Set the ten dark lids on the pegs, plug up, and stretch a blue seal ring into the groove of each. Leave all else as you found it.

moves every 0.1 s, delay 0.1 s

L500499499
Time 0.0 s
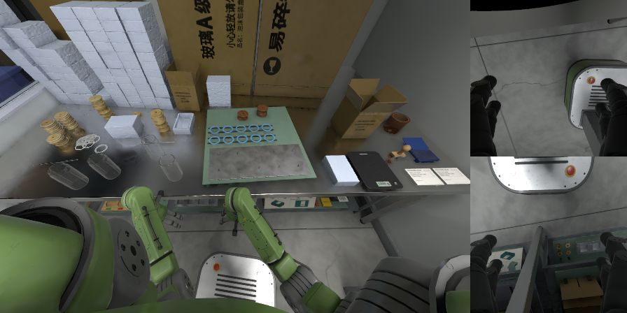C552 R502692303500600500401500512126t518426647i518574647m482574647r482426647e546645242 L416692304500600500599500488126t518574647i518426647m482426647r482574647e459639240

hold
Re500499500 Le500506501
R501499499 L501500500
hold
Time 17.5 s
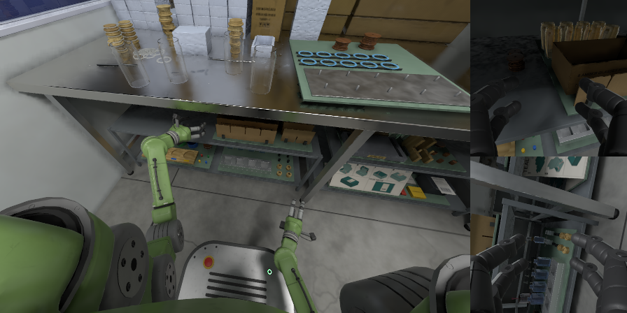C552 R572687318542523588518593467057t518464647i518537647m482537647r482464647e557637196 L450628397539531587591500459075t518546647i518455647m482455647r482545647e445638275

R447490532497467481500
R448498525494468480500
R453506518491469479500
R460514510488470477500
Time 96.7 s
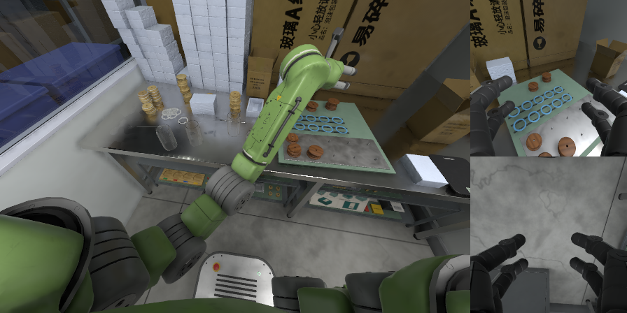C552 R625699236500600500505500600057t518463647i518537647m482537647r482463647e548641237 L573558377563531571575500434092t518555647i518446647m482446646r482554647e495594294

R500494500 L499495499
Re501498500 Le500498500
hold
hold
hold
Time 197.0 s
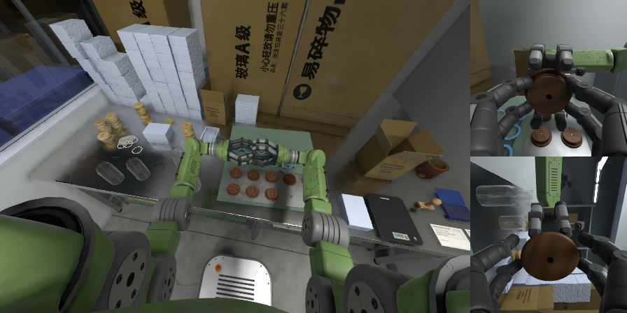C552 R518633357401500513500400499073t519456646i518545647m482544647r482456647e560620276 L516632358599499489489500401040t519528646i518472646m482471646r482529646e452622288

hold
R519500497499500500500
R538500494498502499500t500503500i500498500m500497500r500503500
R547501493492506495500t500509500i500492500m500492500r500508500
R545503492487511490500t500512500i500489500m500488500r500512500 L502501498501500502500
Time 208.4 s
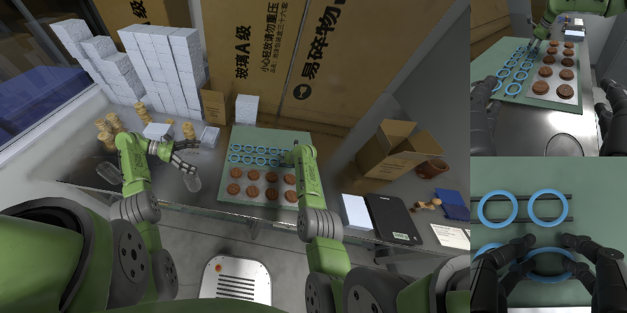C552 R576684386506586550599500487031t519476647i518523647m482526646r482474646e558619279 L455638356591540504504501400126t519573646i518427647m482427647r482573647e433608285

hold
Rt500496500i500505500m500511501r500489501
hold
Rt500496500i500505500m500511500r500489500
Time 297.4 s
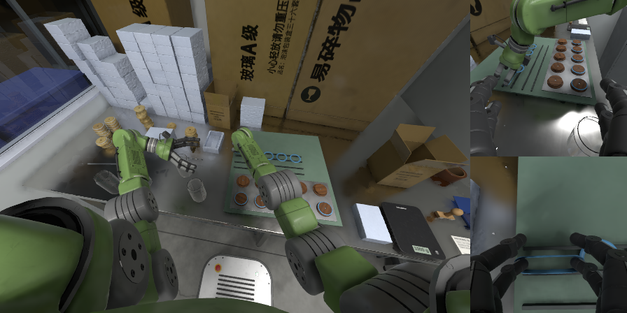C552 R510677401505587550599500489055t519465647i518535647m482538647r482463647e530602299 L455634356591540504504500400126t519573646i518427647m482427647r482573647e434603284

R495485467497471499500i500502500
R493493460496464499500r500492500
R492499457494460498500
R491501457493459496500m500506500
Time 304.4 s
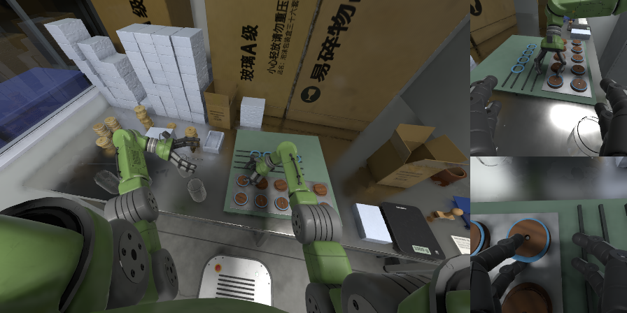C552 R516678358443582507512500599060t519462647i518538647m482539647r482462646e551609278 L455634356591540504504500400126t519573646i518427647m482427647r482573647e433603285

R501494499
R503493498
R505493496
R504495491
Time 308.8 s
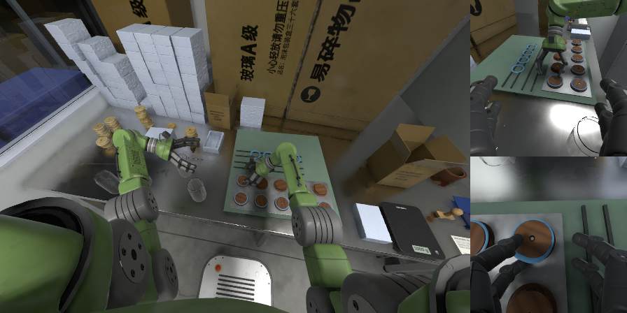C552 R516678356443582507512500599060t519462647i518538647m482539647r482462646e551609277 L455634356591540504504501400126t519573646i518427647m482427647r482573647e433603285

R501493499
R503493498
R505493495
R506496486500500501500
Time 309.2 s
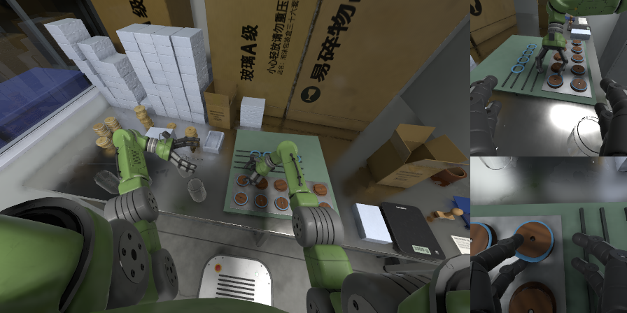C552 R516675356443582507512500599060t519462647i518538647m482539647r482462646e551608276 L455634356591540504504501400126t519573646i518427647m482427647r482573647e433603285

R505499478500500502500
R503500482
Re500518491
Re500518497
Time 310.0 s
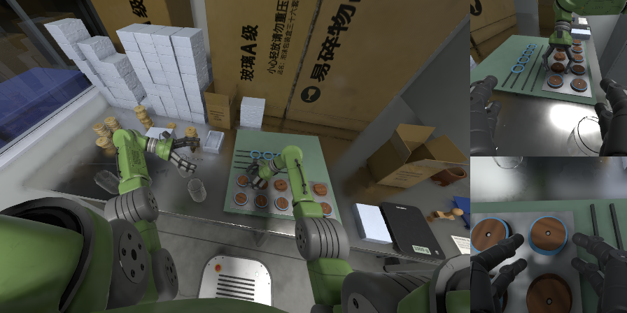C552 R518674350442581507512500599060t519462647i518538647m482539647r482462646e552609269 L455634356591540504504500400126t519573646i518427647m482427647r482573647e433603285

R496495519
R494496518500500499500
R494500509
R496503502
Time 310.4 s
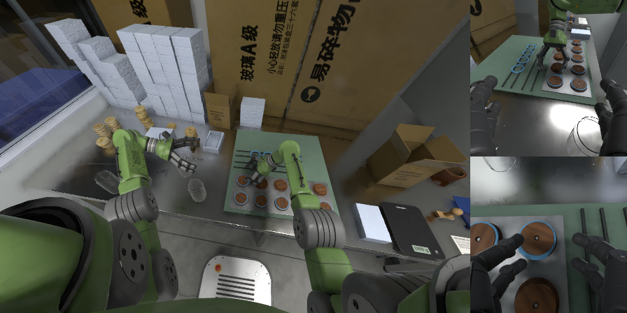C552 R517673356443582507512500599060t519462647i518538647m482539647r482462646e551608275 L455634356591540504504501400126t519573646i518427647m482427647r482573647e433603285

R499505498
R501507497
R502507498
R506505497
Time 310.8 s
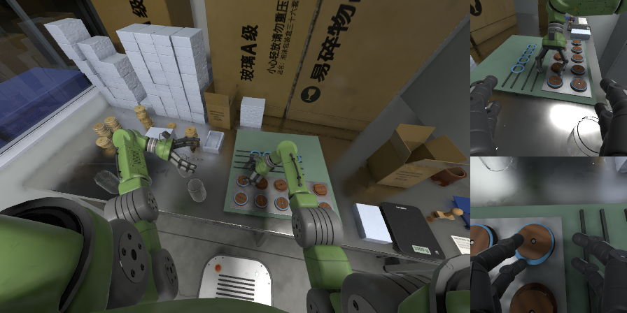C552 R516676356443582507512500599060t519462647i518538647m482539647r482462646e551609276 L455634356591540504504501400126t519573646i518427647m482427647r482573647e433603285

R508501496
R507495496
R503490496
R501492488501500501500
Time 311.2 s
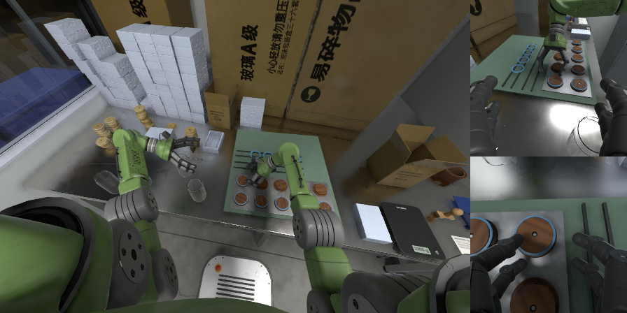C552 R518676355443582507512500599060t519462647i518538647m482539647r482462646e551609275 L455634356591540504504500400126t519573646i518427647m482427647r482573647e433603285

R500497481
R500499484500500501500
hold
hold
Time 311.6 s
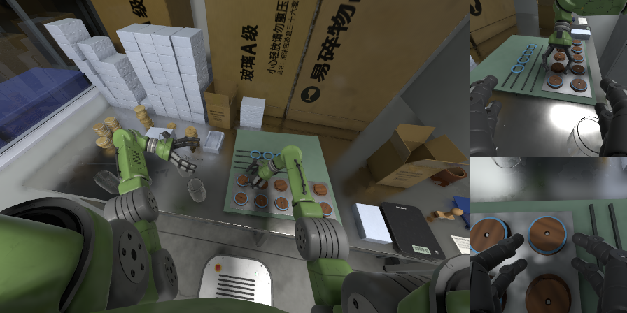C552 R518674350442581508512499599060t519462647i518538647m482539647r482462646e551609269 L455634356591540504504501400126t519573646i518427647m482427647r482573647e433603285

hold
hold
R501492502499503499500t500503500i500497500m500497500r500503500
R501485507498507496500t500509500i500492500m500492500r500508500
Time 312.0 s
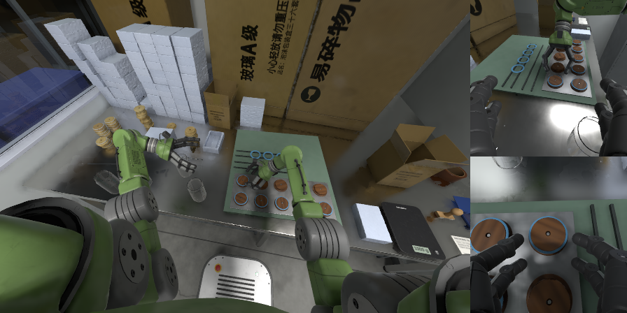C552 R518674350442581507512500599060t519462647i518538647m482539647r482462646e551609269 L455634356591540504504500400126t519573646i518427647m482427647r482573647e433603285

R502486515496514492500t500512500i500488500m500488500r500512500
R503492523494520489500t500513500i500488500m500488500r500512500
R503496527492524487500t500513500i500488500m500487500r500512500
R503497527492525487500t500513500i500488500m500487500r500512500
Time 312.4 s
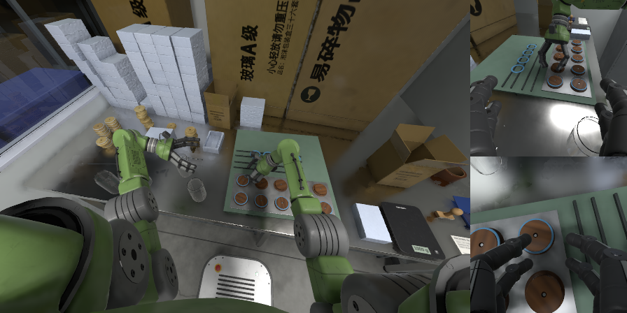C552 R519670356452587512530503595039t519473647i518528647m482528647r482472647e550606272 L455634356591540504504501400126t519573646i518427647m482427647r482573647e433603285

R503497528494525487500t500506500i500488500m500488500r500512500
R504498528495525488500t500506500i500494500m500494500r500505500
R505498528496526490500i500495500m500495500r500505500
R506498528499527493500t500507498i500493497m500493497r500506498
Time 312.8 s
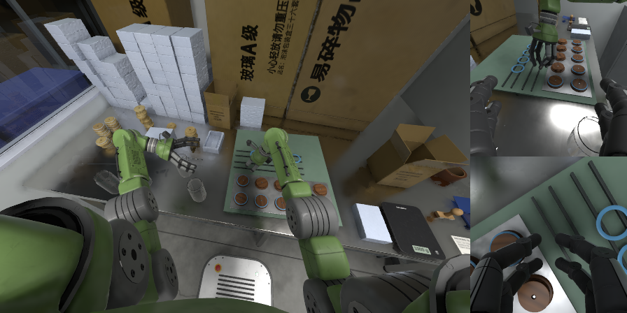C552 R521670368474595516563504578015t519484647i518515647m482515647r482485647e545601282 L455634356591540504504501400126t519573646i518427647m482427647r482573647e433603285

R506499529502528495500t500501500i500498500m500498500r500502500
R507500528504528497500
R508500527507528500500m500502501
R508501525510527501500
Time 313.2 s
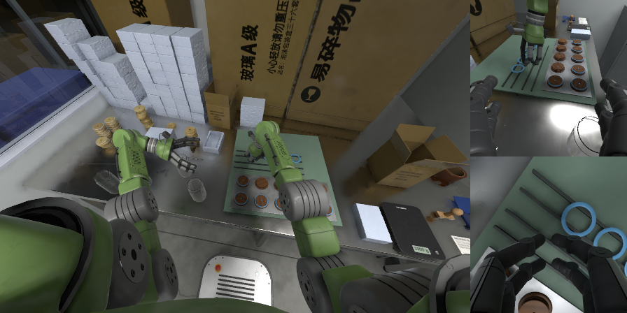C552 R523670381489597523588498548008t519488647i518512646m482512646r482488646e542598290 L455634356591540504504501400126t519573646i518427647m482427647r482573647e433603285

R508501524512526502500
R508501524513526503500
R508501524514526504500
R507501522513524503500
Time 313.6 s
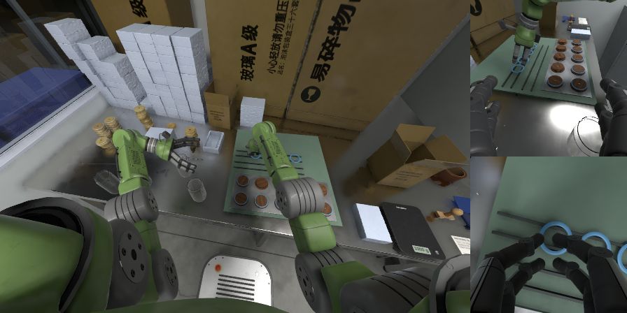C552 R527670392498592539599497511009t519487647i518512647m482513647r482487647e541600292 L455634356591540504504501400126t519573646i518427647m482427647r482573647e433603285

R505500514509515502500
hold
hold
hold
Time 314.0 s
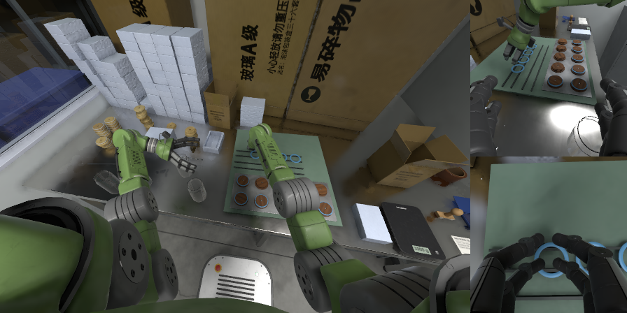C552 R529670399506587550599500488009t519487647i518512647m482513647r482487647e539602293 L455634356591540504504500400126t519573646i518427647m482427647r482573647e434603284

hold
hold
R502510499
R504519499500501500500
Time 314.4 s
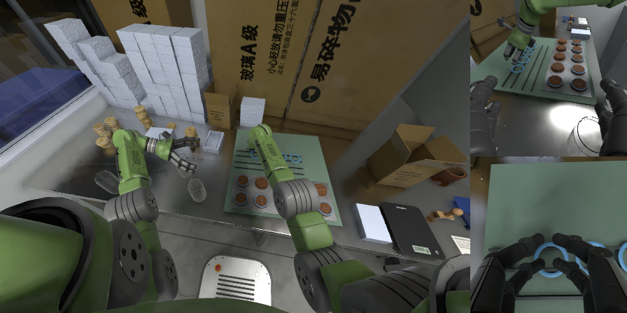C552 R529670399506586550599500488009t519487647i518512647m482513647r482487647e539602293 L455634356591540504504501400126t519573646i518427647m482427647r482573647e433603285

R504521499
R502516500
R501514499500500500500
R501512498
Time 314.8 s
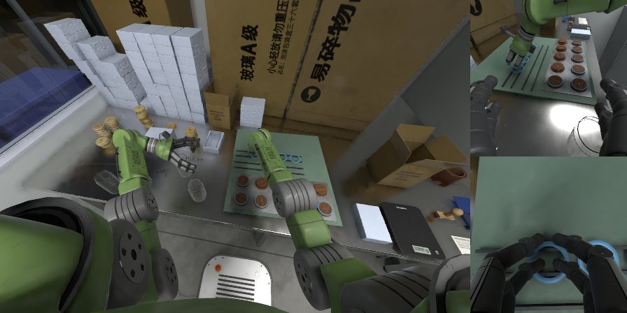C552 R530678399506586550599500487009t519487647i518512647m482513647r482487647e539605294 L455634356591540504504500400126t519573646i518427647m482427647r482573647e433603284

R501507498
hold
hold
hold
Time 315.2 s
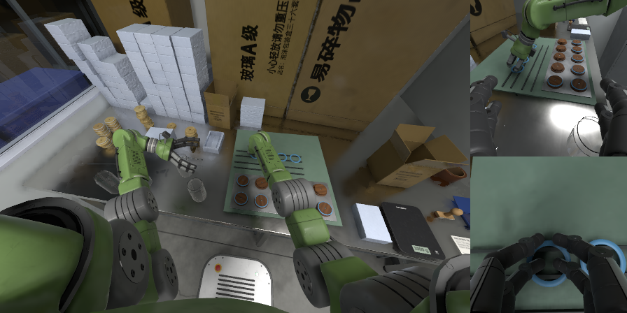C552 R530681400506586550599500487009t519487647i518512647m482513646r482487646e539606295 L455634356591540504504501400126t519573646i518427647m482427647r482573647e433603285

Rt500495500i500505500m500506501r500494501
Ri500506500m500507501r500493501
Ri500505500m500508501r500492501
Rm500508501r500492501
Rm500507501r500493501
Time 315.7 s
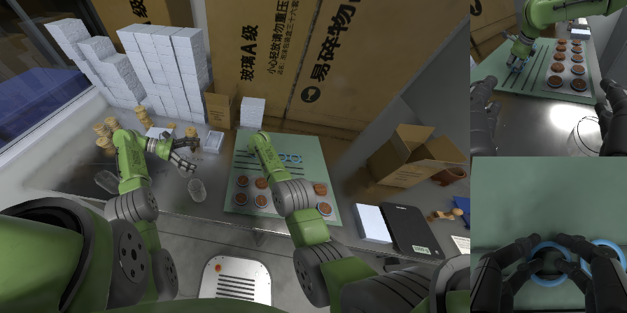C552 R530681400506586550599500487019t519483647i518517647m482515646r482485646e539606295 L455634356591540504504501400126t519573646i518427647m482427647r482573647e433603285

Rm500507501r500494501
Rt500495500i500505500m500511501r500490501
Rm500511501r500489501
Rm500510501r500489501
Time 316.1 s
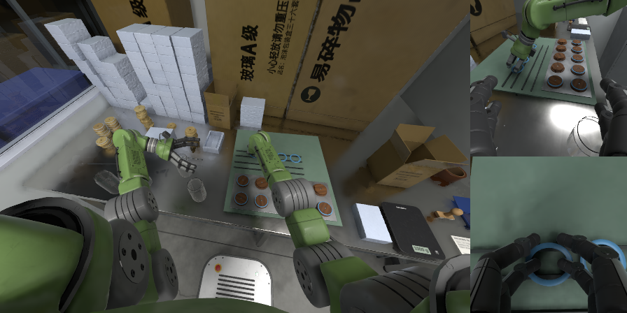C552 R530681400506586550599500487021t519482647i518519647m482520646r482481646e539606295 L455634356591540504504501400126t519573646i518427647m482427647r482573647e433603285

Rm500508501
Rt500497500i500503500m500508501r500491501
hold
hold
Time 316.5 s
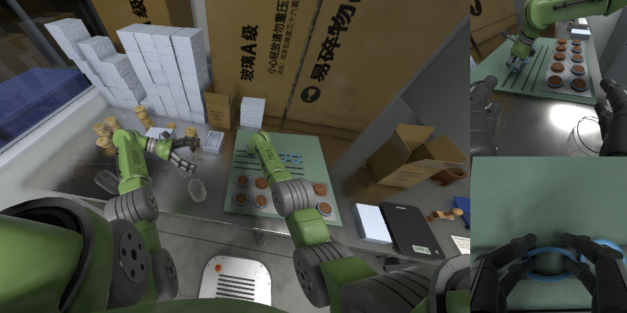C552 R530681400506586550599500487030t519477647i518523647m482526646r482474646e539606295 L455634356591540504504501400126t519573646i518427647m482427647r482573647e433603285

hold
Rt500497500i500503500m500507501r500493501
Rr500494501
Rt500496500i500504500m500509501r500492501
Rr500492501
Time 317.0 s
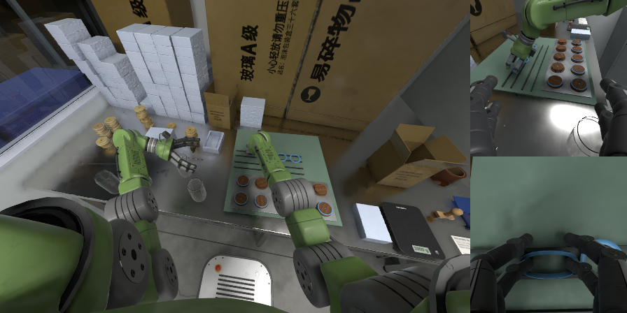C552 R530681400506586550599500487039t519473647i518527647m482529646r482471646e539606295 L455634356591540504504501400126t519573646i518427647m482427647r482573647e433603285

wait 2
Rt500497500i500503500m500509501r500491501
hold
Rr500491501
hold
R501500499t500498500i500502500m500510501r500490501
R501497498
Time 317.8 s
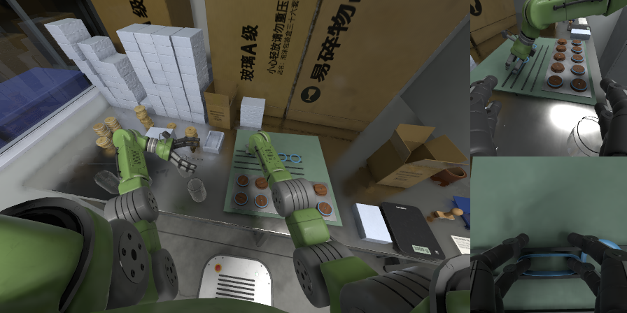C552 R530681400506586550599500487048t519468647i518532647m482533646r482467646e539606295 L455634356591540504504501400126t519573646i518427647m482427647r482573647e433603285

R500492498t500496499i500504499m500511500r500489500
R500486499i500503500
R500482494499495500500t500496500i500504500m500510500r500490500
R499478484498486500500i500503500m500510499
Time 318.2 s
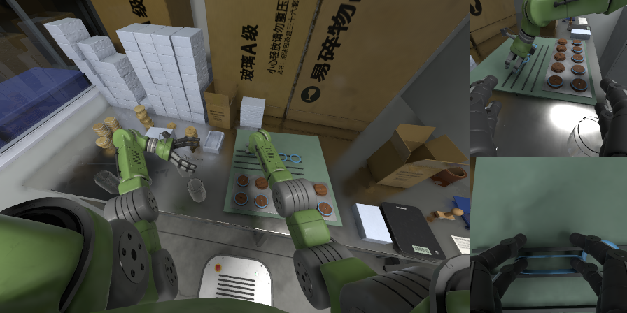C552 R530678399506587550599500487054t519464646i518535647m482538647r482462647e539605294 L455634356591540504504500400126t519573646i518427647m482427647r482573647e433603284

R498481472497475499500r500491500
R497490463497466499500
R496498458495462498500m500507500
R496500457494460497500m500506500r500493500
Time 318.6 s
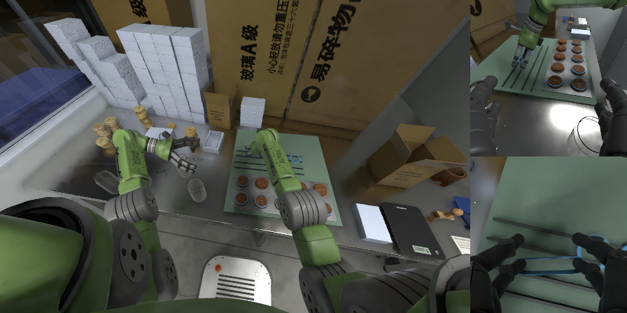C552 R528671389492588546598499519060t519462647i518538647m482540646r482460647e544605284 L455634356591540504504501400126t519573646i518427647m482427647r482573647e434603285

R495501457493459495500
R494502457491460493500m500505501r500494500
R493503457490461490500
R494504457491462488500m500505501
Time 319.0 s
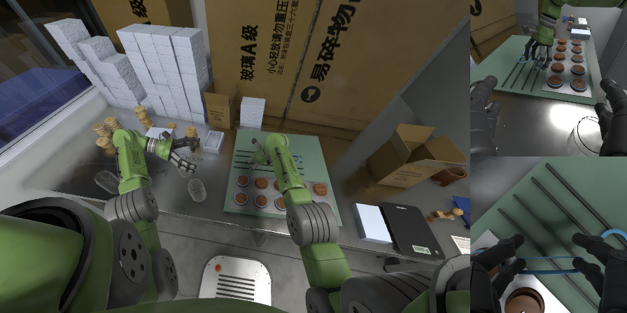C552 R525672372477593529572496569060t519462647i518538647m482540646r482460647e546605277 L455634356591540504504500400126t519573646i518427647m482427647r482573647e433603285

R494504457491462486500m500505501r500495500
R493504457490462485500
R494502466492470488500m500505500
R498501482495485494500r500495500
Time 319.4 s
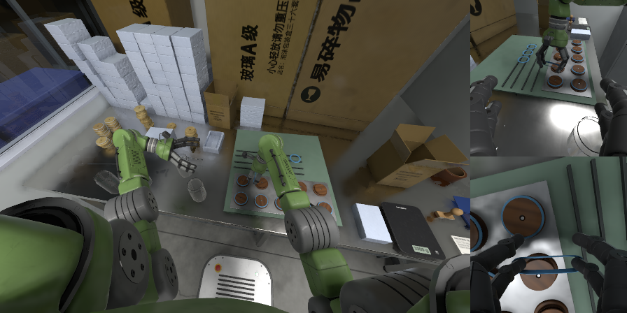C552 R523674354487599507526497597060t519462647i518538647m482539647r482461647e544603274 L455634356591540504504501400126t519573646i518427647m482427647r482573647e433603285

Rm500505500r500496500
Re501524500
R501500499
hold
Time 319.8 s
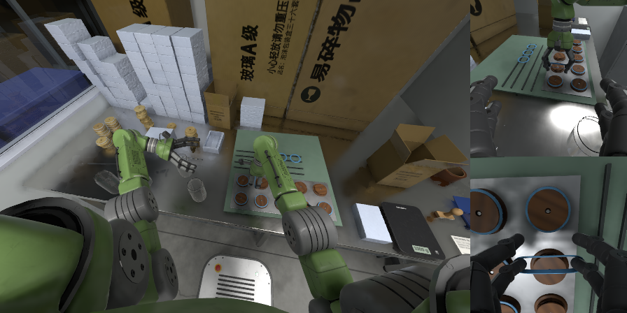C552 R522674349491600501513500599060t519462647i518538647m482538647r482461646e543603273 L455634356591540504504500400126t519573646i518427647m482427647r482573647e433603285

R500505498
R500512499501499500500
R501516499r500496500
R501515499
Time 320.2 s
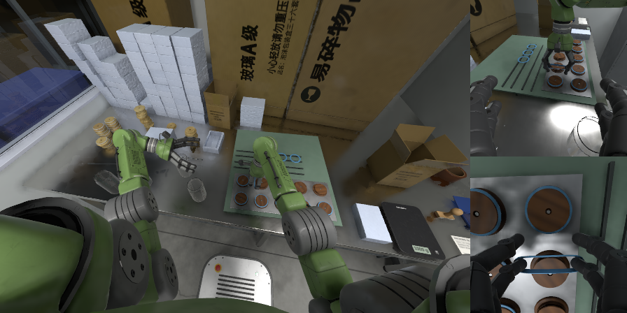C552 R522676349492600501512500599060t519462647i518538647m482538647r482462646e543604273 L455634356591540504504501400126t519573646i518427647m482427647r482573647e433603285

R503508499m500506500
R505502499
R507499498500500501500r500495501
R508498498500500502500
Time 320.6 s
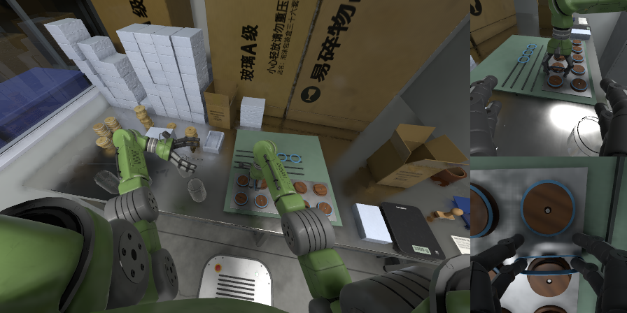C552 R523681349492600501512500599060t519462647i518538647m482538647r482462646e543606273 L455634356591540504504501400126t519573646i518427647m482427647r482573647e433603285

R509497498500500503500
R510497498500500503500
R511498497500500502500
R511498498501500502500
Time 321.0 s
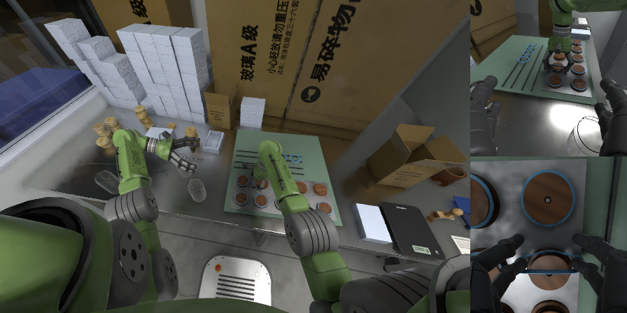C552 R526680349488599501512500599060t519462647i518538647m482538647r482462647e545606272 L455634356591540504504501400126t519573646i518427647m482427647r482573647e433603285

R513498498501500503500
R514497497501500504500
R514497497500500504500r500494500
R514497497500500503500
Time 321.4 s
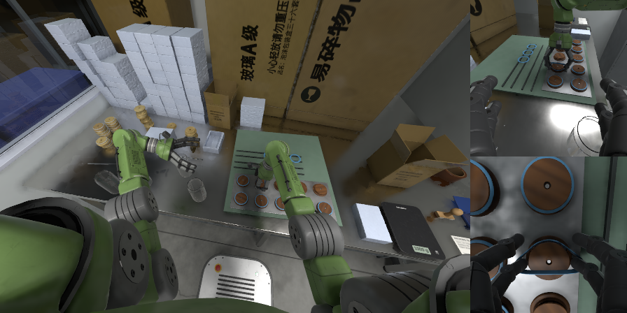C552 R531679348484599502512500599060t519462647i518538647m482538647r482463647e548606270 L455634356591540504504501400126t519573646i518427647m482427647r482573647e434603285

R514497498500500503500
R515496497501500504500
R514495497501500506500
R513495497501500506500r500493500
